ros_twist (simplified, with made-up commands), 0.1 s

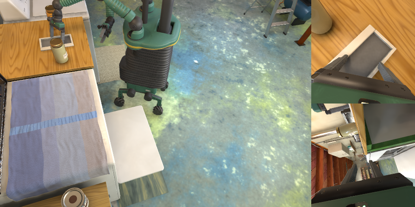R 329 245 959, -5 100 0, 0 0 -100, 44. L 642 374 977, 15 30 -94, 90 -44 0, 110. Base. Camera -282 1600 2112, 4 -59 -81, -98 -20 10

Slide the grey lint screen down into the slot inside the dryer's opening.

right_twist: {linear: {x: 0.000, y: 0.000, z: 0.000}, angular: {x: 0.00, y: 0.00, z: 0.00}}
right_gripper: {position: 0.044}
left_twist: {linear: {x: -0.068, y: -0.040, z: -0.003}, angular: {x: -0.29, y: 0.08, z: 0.65}}
left_gripper: {position: 0.110}
cmd_vel: {linear: {x: 0.000, y: 0.000}, angular: {z: 0.00}}
